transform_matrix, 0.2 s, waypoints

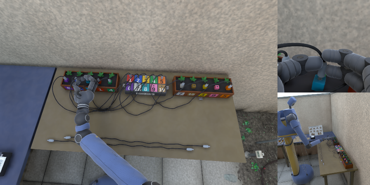R 872 62 136, 99 10 -2, 10 -98 14, 0, tips 0 -13 158, 15 6 158, -15 13 161. Base. Camera 423 -278 927, 40 2 -91, 2 -100 -1
matrix: 0.009 0.102 0.995 0.872 0.146 -0.984 0.100 0.062 0.989 0.144 -0.023 0.136; gripper: 0.000; thumb: 0.000 -0.013 0.158; index: 0.015 0.006 0.158; middle: -0.015 0.013 0.161
base: 0.000 0.000 0.000

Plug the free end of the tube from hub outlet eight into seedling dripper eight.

matrix: 0.011 0.104 0.995 0.871 0.143 -0.985 0.101 0.061 0.990 0.141 -0.025 0.131; thumb: 0.000 0.001 0.149; index: 0.015 -0.002 0.153; middle: -0.015 -0.002 0.153
